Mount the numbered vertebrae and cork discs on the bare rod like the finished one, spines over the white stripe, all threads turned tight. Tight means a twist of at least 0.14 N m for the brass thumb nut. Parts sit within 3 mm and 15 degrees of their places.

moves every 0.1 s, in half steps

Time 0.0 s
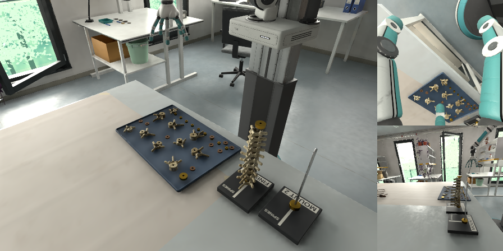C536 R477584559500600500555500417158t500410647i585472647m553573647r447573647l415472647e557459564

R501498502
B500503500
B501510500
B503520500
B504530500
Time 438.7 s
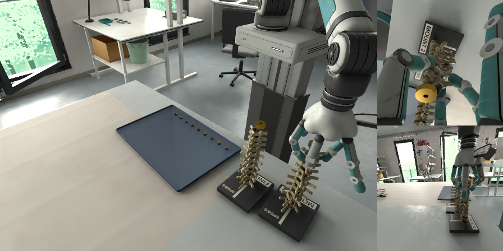C536 R572600354500600499402500481034t500473645i599468640m512518644r486522645l405469642e581499450

R498502510500506500500t500513495i502499498m498494498r505490496l502501501
R501502510500506500500t500510496i502499499m497495498r506491496l502501502
R501500510501506502500i501499499r506491496l503501502
R499500508501506502500t500510496m496496498r505490496l503501502
R499500508500506500500
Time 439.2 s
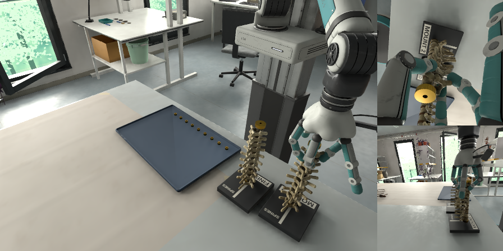C536 R572600354500600500401500488026t500479643i599467640m512515643r488521645l409470644e581499450

R499500508500506500500t500507497i498501501m495497498r503490496l502501501
R501500507502504499500i497501502
R501500507502504499500t500505498i496501502m496499499r501491497
R500500506500506500500t500504499i496501502m497500499r500492498
R501500507500506500500t500503499m498501500r499493498l501500500
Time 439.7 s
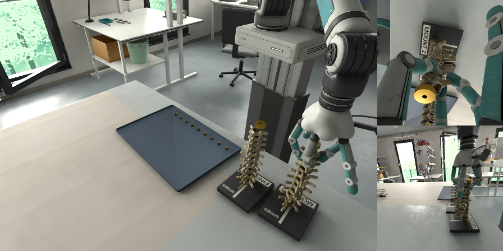C536 R571600354500600500400500493025t500479644i596469642m511515643r489520645l410471645e581499450

R501500507500506500500t500503499i497501502r499493499
R501500507500506500500t500502500i497502502m500501501r498494500
R501500507500506500500t500501500i497501501m501501501r497495500
R502500506500506500500t500501500i500500499m502501501l498499499
R502502506500506500500t500501500i502499498m502501501r496496500l495498498
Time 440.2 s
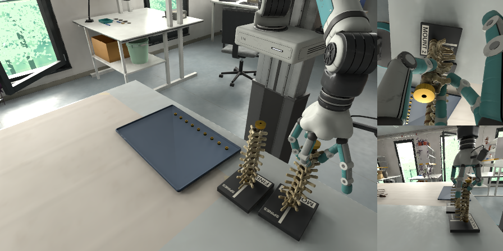C536 R571600355500600500400500499026t500479645i591470644m511516644r489519645l411471645e581499450

R502502506500506500500t500497501i508497495m504504502r497500501l490497495
R502500506502506499500i512496493l486496492
R502500506502506499500t500498501i513496492l486496491
R502500506500506500500t500499501i511497492r496501501l489496492
R502500506500506500500t500499501i510497491m501501501l489496491
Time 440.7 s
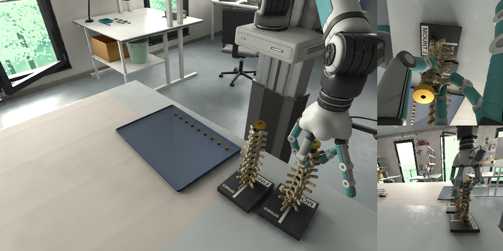C536 R570600355500600500400500505031t500476646i605466635m514520646r489520646l395466636e581499450

R502500506500506500500r495501502
Rr494501501
R502498506500502500500i502499499
Rr494500501
Rr494499501
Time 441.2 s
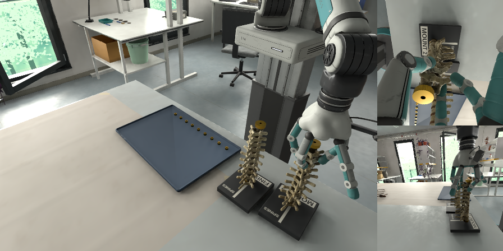C536 R570601355500600500400500508034t500475647i613463629m515521647r487521646l387463629e581499450

R501496504t500497500m501502500r492501501
Rt500494500m503505500r489504501
R501498504t500491500m505507500r487508501
Rt500489500m507509500r486511500
Rt500489500i500500499m507509500r486513499
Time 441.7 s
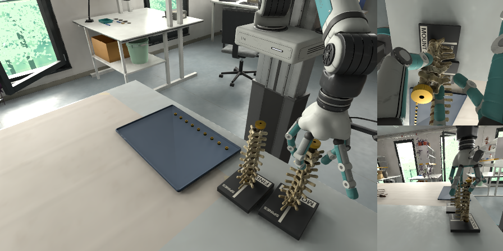C536 R570600355500600500400500508049t500468647i612463630m518525647r479527647l387463629e581500450

Rr491510499
Ri501500499r501503500
Rr506498500
R501492504i502499498
R501474504i504499496
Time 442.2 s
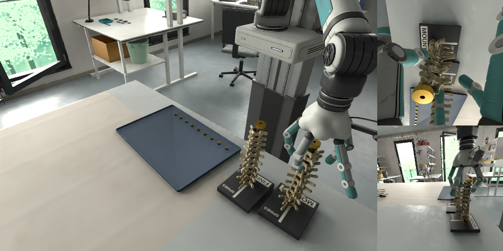C536 R570600355500600500400500508067t500459647i610464631m524533647r474535646l387463629e581499450

R501456504i503499497
R500444503r501499500
R500446503500492500500
R501464504500470500500
R502482506500448500500
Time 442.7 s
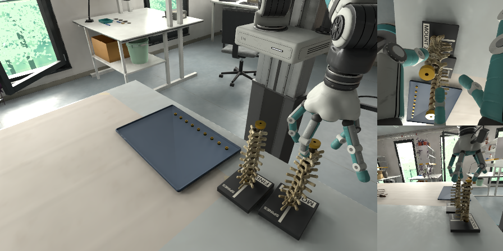C536 R570589355500600500400500498066t500459647i611464631m524533647r476533646l387463629e581495452

R502494506500428500500
R501496504500414500500
R501498504500410500500
R502498506500410500500
R502498506500410500500
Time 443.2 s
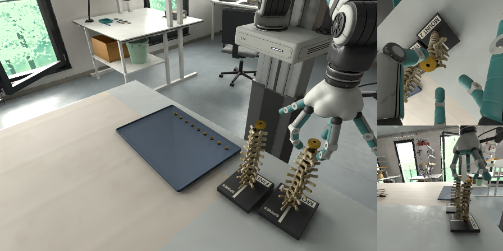C536 R571588355500600500424500435066t500459647i611464631m524533647r476533646l387463629e581494453

R501496504500410500500
R500496506500410500500
R501498507500408500500
R502498506500408500500
R502496506500410500500
